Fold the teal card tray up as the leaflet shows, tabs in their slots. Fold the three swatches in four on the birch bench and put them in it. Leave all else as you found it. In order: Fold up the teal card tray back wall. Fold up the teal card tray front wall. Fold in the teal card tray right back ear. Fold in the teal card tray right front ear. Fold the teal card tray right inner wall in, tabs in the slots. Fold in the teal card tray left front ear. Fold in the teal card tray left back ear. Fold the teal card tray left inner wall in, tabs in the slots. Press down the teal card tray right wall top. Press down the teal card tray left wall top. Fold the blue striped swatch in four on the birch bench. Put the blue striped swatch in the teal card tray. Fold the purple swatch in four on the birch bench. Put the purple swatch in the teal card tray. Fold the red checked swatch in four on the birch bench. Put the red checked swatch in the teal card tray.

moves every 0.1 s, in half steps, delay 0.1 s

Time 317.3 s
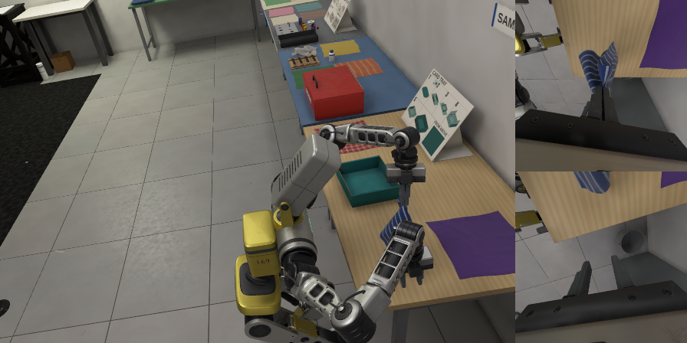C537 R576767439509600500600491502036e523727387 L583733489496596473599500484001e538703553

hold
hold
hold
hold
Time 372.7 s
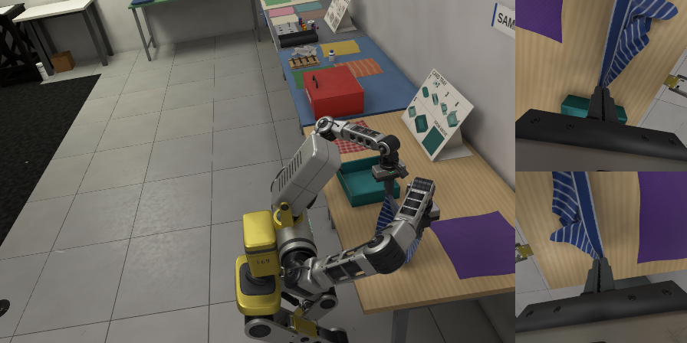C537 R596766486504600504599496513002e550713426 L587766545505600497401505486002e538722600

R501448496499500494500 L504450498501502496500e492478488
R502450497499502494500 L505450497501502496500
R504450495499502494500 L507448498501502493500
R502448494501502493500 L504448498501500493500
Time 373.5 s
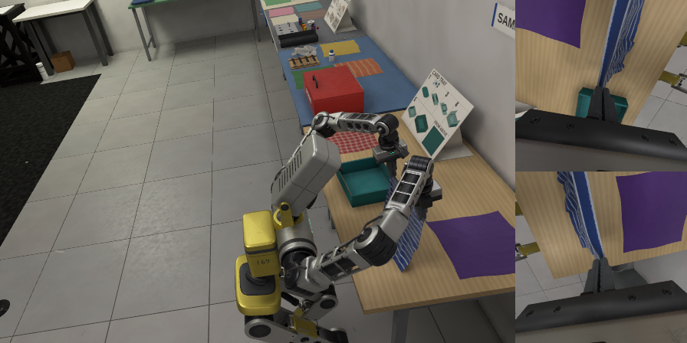C537 R597743485514599505598486512002e545706428 L590743544515599498402514489002e536713595

R510452503500500490500 L510452503502500491500
R512462502501500493500 L512462504502500491500
R507472501501500493500 L509474502501500493500
R504486501 L504486501
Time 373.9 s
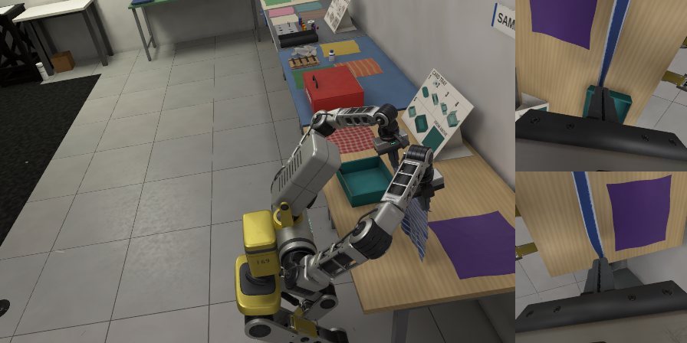C537 R599735486520598506597480512002e543704431 L592735544520598499403520489002e535711592

hold
R501500498
hold
L500500500
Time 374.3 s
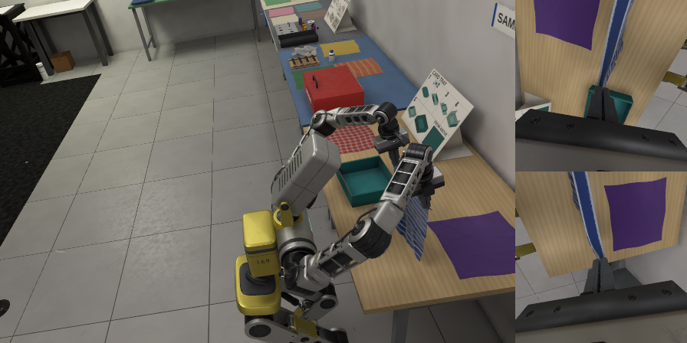C537 R599734486520598506597479512002e543704431 L592734544521598499403521489002e535710592

hold
hold
hold
hold
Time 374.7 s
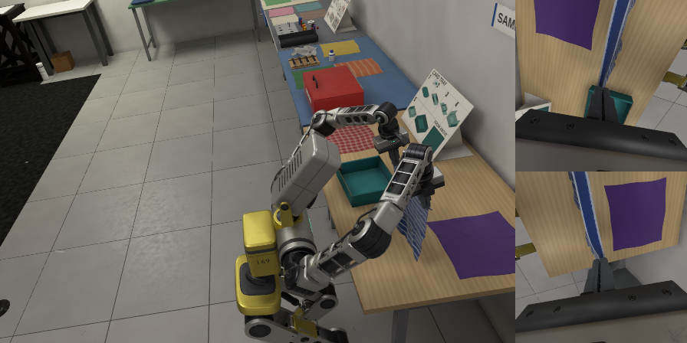C537 R599734486520598506597479512002e543704431 L592734544521598499403520489002e535710592

hold
hold
hold
hold
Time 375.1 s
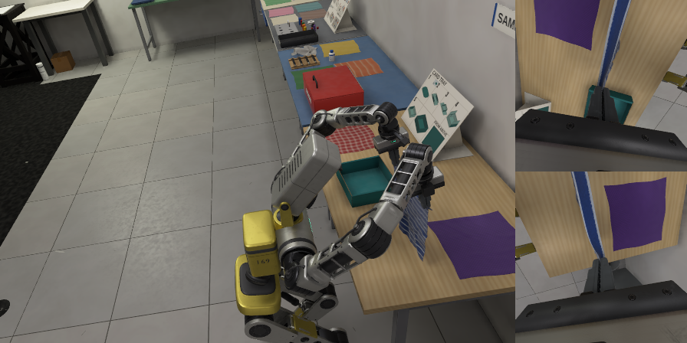C537 R599734486520598506597479512002e543704431 L592734544521598499403520489002e535710592

hold
hold
hold
hold
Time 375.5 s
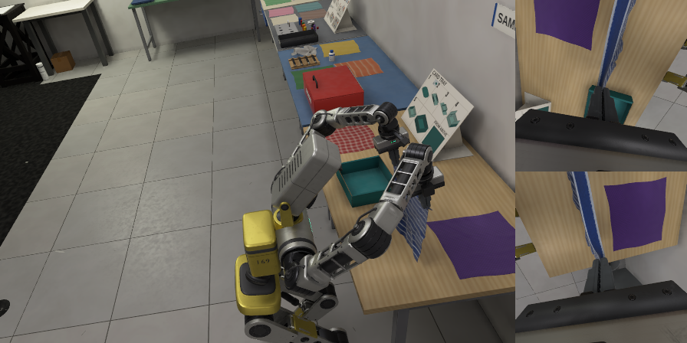C537 R599734486520598506597479512002e543704431 L592734544521598499403520489002e535710592

hold
hold
hold
hold
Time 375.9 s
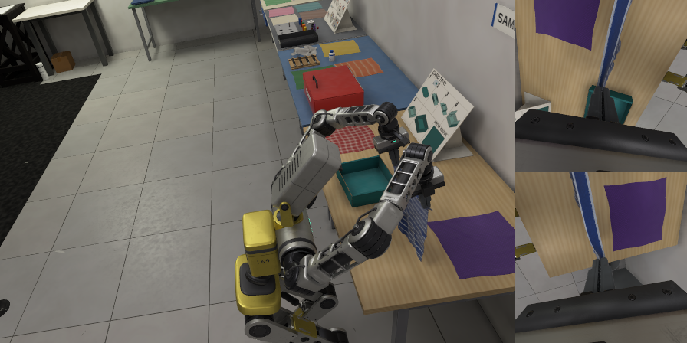C537 R599734486520598506597479512002e543704431 L592734544521598499403520489002e535710592

hold
hold
hold
hold
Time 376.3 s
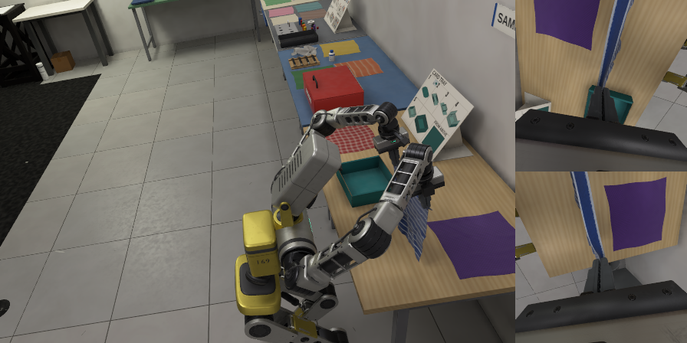C537 R599734486520598506597479512002e543704431 L592734544521598499403520489002e535710592

hold
hold
hold
hold
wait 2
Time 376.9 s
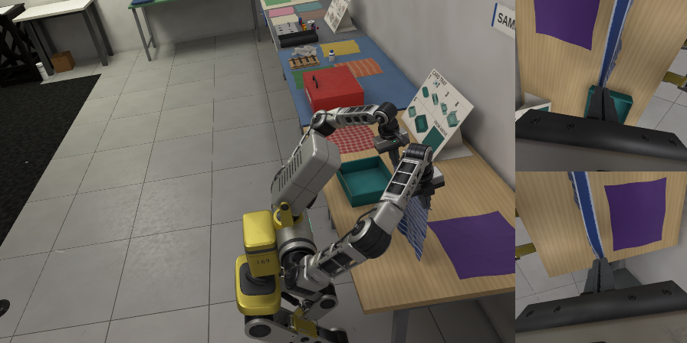C537 R599734486520598506597479512002e543704431 L592734544521598499403520489002e535710592

hold
hold
hold
hold
R513500500501500496500 L513500503501500496500
